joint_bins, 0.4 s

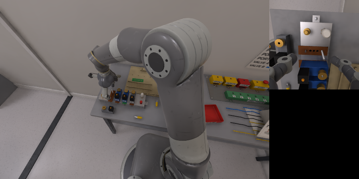R joints -43 26 14 103 -24 61 40, 377 431 104, 0 0 -100, 100 6 0, 78, tips 0 -52 176, 30 125 157, 0 49 178, -30 125 157. Torso joints 693. Camera 9 174 731, 55 14 -83, 24 -97 0

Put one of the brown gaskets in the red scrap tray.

127 137 127 132 130 113 135 99 128 132 128 128 126 130 128 123 128 128 126 130 128
